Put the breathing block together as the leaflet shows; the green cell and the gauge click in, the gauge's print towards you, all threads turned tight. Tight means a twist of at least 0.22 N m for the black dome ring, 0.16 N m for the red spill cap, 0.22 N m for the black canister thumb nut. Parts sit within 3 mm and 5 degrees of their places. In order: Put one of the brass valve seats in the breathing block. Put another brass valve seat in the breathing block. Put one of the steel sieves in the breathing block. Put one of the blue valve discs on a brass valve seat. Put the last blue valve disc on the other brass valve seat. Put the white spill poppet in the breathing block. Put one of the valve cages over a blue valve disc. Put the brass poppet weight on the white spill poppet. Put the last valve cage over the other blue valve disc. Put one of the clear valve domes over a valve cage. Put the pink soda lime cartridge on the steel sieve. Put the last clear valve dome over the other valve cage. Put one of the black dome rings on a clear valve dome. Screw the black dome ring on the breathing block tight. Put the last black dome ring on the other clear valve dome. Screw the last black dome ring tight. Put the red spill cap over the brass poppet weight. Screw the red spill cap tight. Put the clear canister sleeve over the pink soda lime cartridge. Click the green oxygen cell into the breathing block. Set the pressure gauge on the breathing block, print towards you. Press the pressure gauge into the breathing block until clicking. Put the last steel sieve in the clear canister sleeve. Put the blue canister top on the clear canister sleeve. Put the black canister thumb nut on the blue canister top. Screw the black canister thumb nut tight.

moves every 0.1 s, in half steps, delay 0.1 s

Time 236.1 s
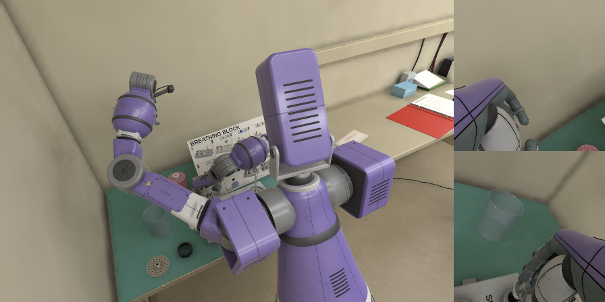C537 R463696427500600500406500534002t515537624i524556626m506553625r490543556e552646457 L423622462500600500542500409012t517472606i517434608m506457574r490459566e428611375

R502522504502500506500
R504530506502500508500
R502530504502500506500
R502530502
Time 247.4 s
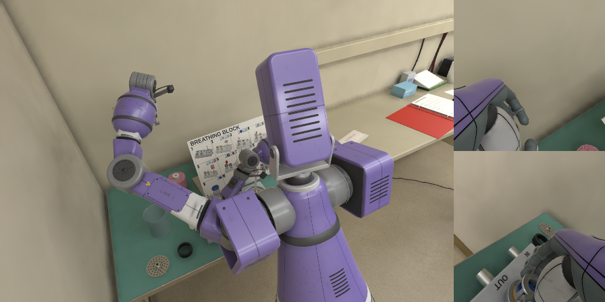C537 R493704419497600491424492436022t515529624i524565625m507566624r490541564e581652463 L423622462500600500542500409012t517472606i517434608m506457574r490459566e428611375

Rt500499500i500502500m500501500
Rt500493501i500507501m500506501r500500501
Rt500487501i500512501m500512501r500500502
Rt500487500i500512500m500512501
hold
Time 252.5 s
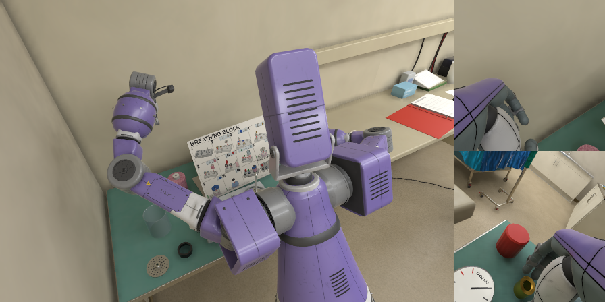C537 R595722462500600500558500418039t515520624i524573625m507573625r490540566e634647445 L423622462500600500542500409012t517472606i517434608m506457574r490459566e428611375

Rt500504500i500495500m500495500
Rt500504500i500495500m500495500
Rt500504500i500494500m500495500
Rt500504500i500494500m500495500
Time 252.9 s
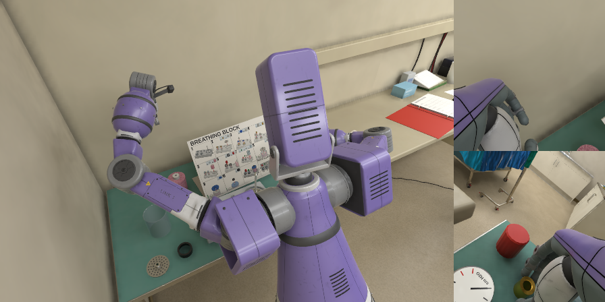C537 R595722462500600500558500418027t515525624i524566626m507566625r490540566e634647445 L423622462500600500542500409012t517472606i517434608m506457574r490459566e428611375

Rt500504500i500494500m500495500
Rt500504500i500494500m500495500
Rt500499500i500499500m500495500
Rm500497500
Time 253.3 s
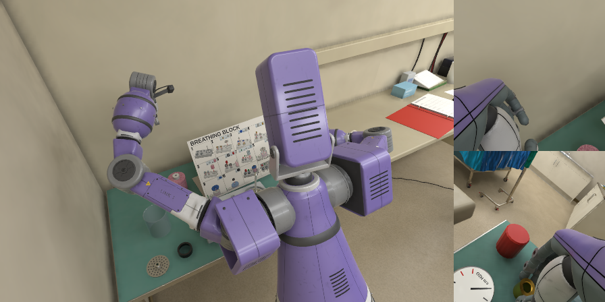C537 R595722462500600500558500418018t515527625i524561626m507560626r490540566e634647445 L423622462500600500542500409012t517472606i517434608m506457574r490459566e428611375

Rt501508498i499495498m500498498r500500499
Rt501514497i499492498m499497498r500500497
Rt500510498i499495499m500499499
R500496500t500509498i499494498m500497499r500500497
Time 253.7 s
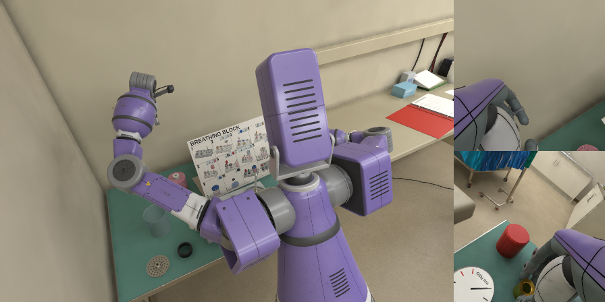C537 R595722462500600500558500418016t515528624i524560626m506559625r490540565e634647445 L423622462500600500542500409012t517472606i517434608m506457574r490459566e428611375

R498478500500504502500t501510498i498493498m500496498r500500497
R492458502500510502500t502511498r500500497
R468444507500520500500t502511497r500500497
R438446511500528500500t502512497r500500497
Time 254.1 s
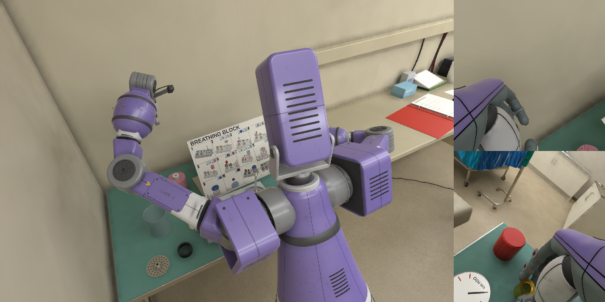C537 R595718462500600500555501416016t515528625i524560626m506559625r490540561e635645445 L423622462500600500542500409012t517472606i517434608m506457574r490459566e428611375

R410460518500534500500t501513496i499492497m500495498e451498539
R398476520500536500500t501514496i499491497m500494498r500501498
R388484522500536500500t501515496r500501498
R390488520500536500500t502515496i498491497
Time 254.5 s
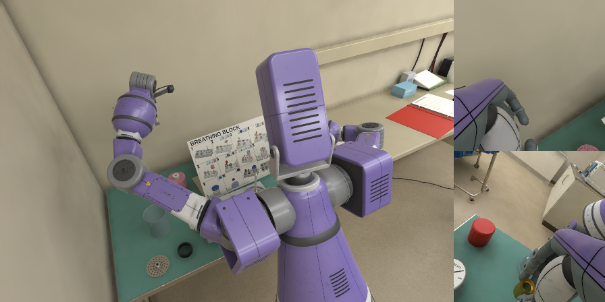C537 R578710465500600501535501406016t515529624i524560626m507559625r490541558e626645452 L423622462500600500542500409012t517472606i517434608m506457574r490459566e428611375

R388488522500536500500t502513497i498492498m499495498r500501499
R390488520500536500500t502514496i498491497m499494497e427504531
R388486520500536502500t502513497i498492497m499495498r500501499
R390484516500536502500t502514496i498491496m500494497
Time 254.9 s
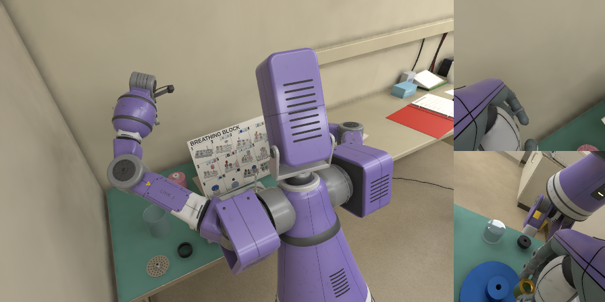C537 R556707469501600500510500400015t515529624i524560626m506559625r490542556e611648459 L423622462500600500542500409012t517472606i517434608m506457574r490459566e428611375

R390486510500536502500t502515496i498491497
R390486504502536500500
R388484496502536500500e434498511
R388482486502536502500e438494509
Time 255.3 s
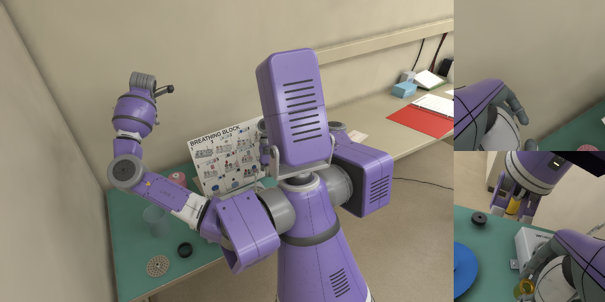C537 R533704471501600500484500401015t515529624i524559626m506559625r490543556e596649463 L423622462500600500542500409012t517472606i517434608m506457574r490459566e428611375

R394484476500536502500e446496505
R393484468500536502500e448498501
R397484458502536500500e452498501
R401484450502536500500e458498499
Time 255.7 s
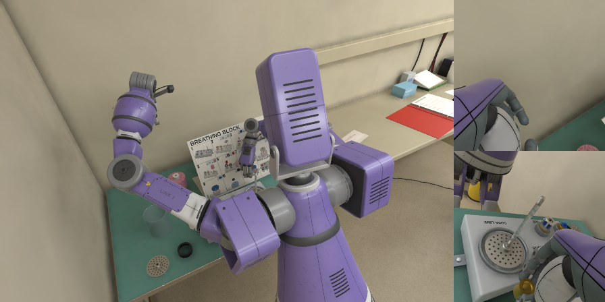C537 R511701467501600500460500408015t515529624i524559626m506559625r490543556e584648464 L423622462500600500542500409012t517472606i517434608m506457574r490459566e428611375

R407484438500536502500e462498499
R411482434500536502500e464494497
R417484428500536502500e462492497
R417484426500536502500e458488497
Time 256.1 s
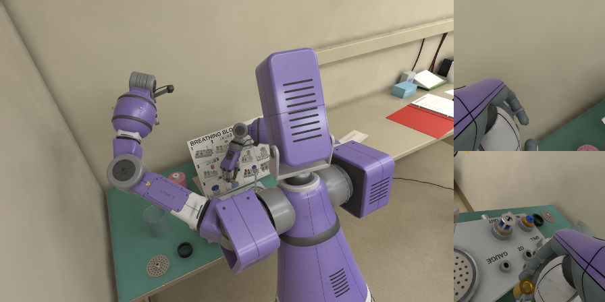C537 R491697455501600500438501422015t515529624i524559626m506559625r490543556e575647463 L423621462500600500542500409012t517472606i517434608m506457574r490459566e428611375

R418486424500536502500e454484495
R420486424500536500500
R422484426502534500500
R429488433500532502500
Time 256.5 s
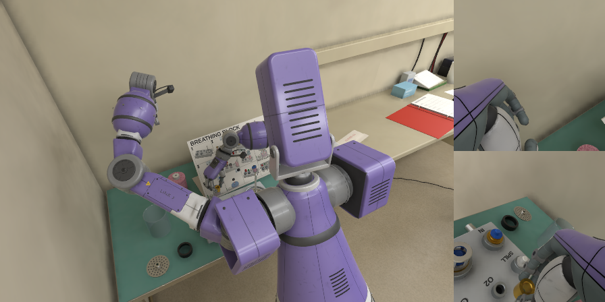C537 R474694439501600500420501440015t515529624i524559626m506559625r490543556e565644462 L423622462500600500542500409012t517472606i517434608m506457574r490459566e428611375

R449504451500526502500
R469520471500520502500
R488518488
R496508496t501511497i498493497m500497499
